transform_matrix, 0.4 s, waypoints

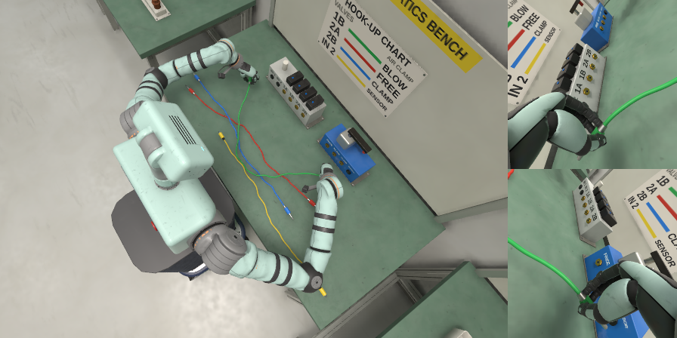R 535 -200 97, 13 -7 -99, 72 69 5, 9, tips 12 29 104, 20 51 105, 6 52 105. L 539 322 98, 13 7 -99, -71 70 -4, 9, tips 12 -29 104, 20 -50 105, 5 -51 105. Base. Camera 77 -307 1183, 21 25 -95, 83 -56 4
right matrix: -0.684 0.718 0.130 0.535 0.716 0.695 -0.070 -0.200 -0.140 0.045 -0.989 0.097; gripper: 0.009; thumb: 0.012 0.029 0.104; index: 0.020 0.051 0.105; middle: 0.006 0.052 0.105
left matrix: -0.694 -0.708 0.127 0.539 -0.706 0.705 0.067 0.322 -0.137 -0.043 -0.990 0.098; gripper: 0.009; thumb: 0.012 -0.029 0.104; index: 0.020 -0.050 0.105; middle: 0.005 -0.051 0.105
base: 0.000 0.000 0.000

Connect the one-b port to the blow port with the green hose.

right matrix: -0.683 0.718 0.131 0.533 0.716 0.694 -0.072 -0.199 -0.143 0.045 -0.989 0.099; gripper: 0.000; thumb: 0.013 0.041 0.101; index: 0.019 0.045 0.103; middle: 0.005 0.046 0.103
left matrix: -0.694 -0.709 0.129 0.536 -0.707 0.704 0.065 0.323 -0.137 -0.046 -0.990 0.099; gripper: 0.000; thumb: 0.015 -0.047 0.098; index: 0.018 -0.042 0.102; middle: 0.004 -0.041 0.100
base: 0.020 -0.006 0.000
